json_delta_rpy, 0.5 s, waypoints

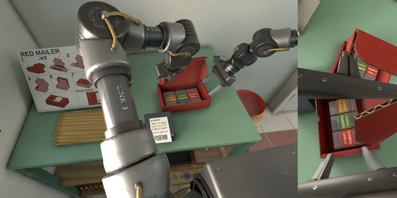R 566 -97 74, 2 55 -83, 100 0 2, 70. L 595 116 166, 48 7 -87, 15 -99 1, 2. Base. Camera 58 261 706, 62 -8 -78, -18 -98 -4

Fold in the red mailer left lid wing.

{"right": {"position": {"x": -1.5, "y": -0.3, "z": -10.9}, "rotation": {"roll": -0.9, "pitch": 1.2, "yaw": 0.1}}, "left": {"position": {"x": 3.4, "y": 16.5, "z": -2.2}, "rotation": {"roll": 0.5, "pitch": 0.3, "yaw": -18.9}, "grip": 0.03}}
